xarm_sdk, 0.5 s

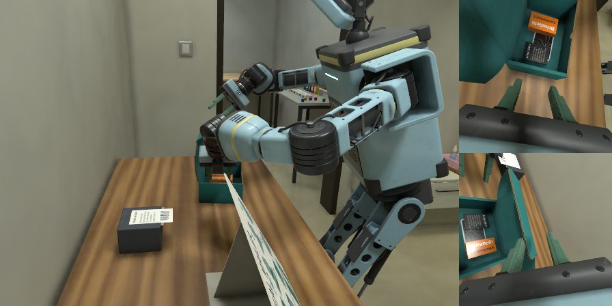R 530 -84 1063, 69 43 -58, 65 -2 76, 40. L 500 145 905, -2 -51 -86, -100 -2 3, 50. Base. Camera 443 1162 1333, 2 -94 -33, -100 -3 2
right.set_servo_cartesian([529.7, -84.3, 1062.8, 127.2, -17.3, 109.3])
right.set_gripper_position(313)
left.set_servo_cartesian([500.3, 145.4, 904.6, 178.1, -30.5, -88.0])
left.set_gripper_position(383)
base.move(0.0, 0.0, 0.0)

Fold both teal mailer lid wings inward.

right.set_servo_cartesian([573.9, -155.1, 1069.0, 158.2, -31.6, 101.1])
left.set_servo_cartesian([548.3, 181.3, 953.9, 172.2, -26.5, -87.6])
left.set_gripper_position(313)
